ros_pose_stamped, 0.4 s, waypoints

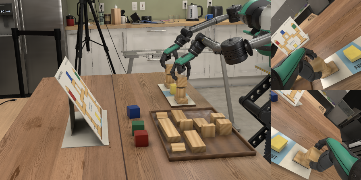R 452 -464 141, 0 0 -100, 100 -1 0, 46, tips 15 16 124, 24 77 125, 6 77 126, -10 43 56, -22 42 51. L 454 -167 142, 0 0 -100, -100 1 0, 46, tips 14 -16 125, 24 -76 125, 6 -77 125, -10 -42 56, -22 -42 51. Base. Camera 872 1543 580, -10 -96 -28, -99 11 -2
right_pose: {position: {x: 0.4524, y: -0.4643, z: 0.1411}, orientation: {x: -0.710, y: -0.705, z: -0.003, w: 0.001}}
right_gripper: {position: 0.0460}
right_thumb: {thumb_x: 0.0153, thumb_y: 0.0157, thumb_z: 0.1241}
right_index: {index_x: 0.0238, index_y: 0.0767, index_z: 0.1253}
right_middle: {middle_x: 0.0061, middle_y: 0.0768, middle_z: 0.1255}
right_ring: {ring_x: -0.0102, ring_y: 0.0432, ring_z: 0.0560}
right_little: {little_x: -0.0219, little_y: 0.0416, little_z: 0.0508}
left_pose: {position: {x: 0.4539, y: -0.1667, z: 0.1422}, orientation: {x: -0.704, y: 0.710, z: -0.001, w: 0.000}}
left_gripper: {position: 0.0460}
left_thumb: {thumb_x: 0.0143, thumb_y: -0.0156, thumb_z: 0.1246}
left_index: {index_x: 0.0236, index_y: -0.0765, index_z: 0.1254}
left_middle: {middle_x: 0.0059, middle_y: -0.0766, middle_z: 0.1252}
left_ring: {ring_x: -0.0100, ring_y: -0.0423, ring_z: 0.0559}
left_little: {little_x: -0.0220, little_y: -0.0416, little_z: 0.0507}
base: {forward: 0.0000, left: 0.0000, turn_left: 0.000}

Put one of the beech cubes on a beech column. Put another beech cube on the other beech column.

right_pose: {position: {x: 0.4527, y: -0.4626, z: 0.1313}, orientation: {x: -0.713, y: -0.702, z: -0.003, w: 0.001}}
right_gripper: {position: 0.0477}
right_thumb: {thumb_x: 0.0153, thumb_y: 0.0143, thumb_z: 0.1243}
right_index: {index_x: 0.0237, index_y: 0.0777, index_z: 0.1255}
right_middle: {middle_x: 0.0062, middle_y: 0.0784, middle_z: 0.1257}
right_ring: {ring_x: -0.0106, ring_y: 0.0427, ring_z: 0.0556}
right_little: {little_x: -0.0215, little_y: 0.0416, little_z: 0.0507}
left_pose: {position: {x: 0.4556, y: -0.1663, z: 0.1328}, orientation: {x: -0.701, y: 0.713, z: 0.001, w: -0.004}}
left_gripper: {position: 0.0475}
left_thumb: {thumb_x: 0.0143, thumb_y: -0.0143, thumb_z: 0.1246}
left_index: {index_x: 0.0234, index_y: -0.0776, index_z: 0.1254}
left_middle: {middle_x: 0.0060, middle_y: -0.0778, middle_z: 0.1253}
left_ring: {ring_x: -0.0099, ring_y: -0.0417, ring_z: 0.0559}
left_little: {little_x: -0.0217, little_y: -0.0416, little_z: 0.0505}
base: {forward: 0.0000, left: -0.0002, turn_left: 0.000}
